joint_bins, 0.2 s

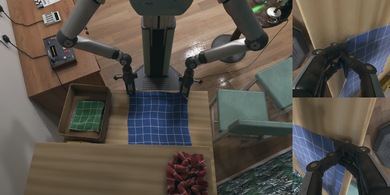R joints 38 47 -123 109 36 -54 -107, 328 -181 767, 53 9 -85, -83 -14 -53, 0, tips 0 -6 144, 23 -5 144, 0 9 150, -23 -3 144. L joints 45 45 -126 108 27 -55 -98, 348 171 767, 51 -10 -85, 84 -16 52, 0, tips 0 8 145, 23 5 144, 0 -8 150, -23 4 144. Torso joints 882. Base. Camera 874 -39 2008, -38 -3 -93, -1 100 -3

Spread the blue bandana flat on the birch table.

128 128 128 129 128 128 128 0 128 128 128 128 128 128 128 128 128 128 128 128 121 130 132 130 135 128 118 0 128 128 128 128 128 128 128 128 128 128 128 128 127 128 128 128
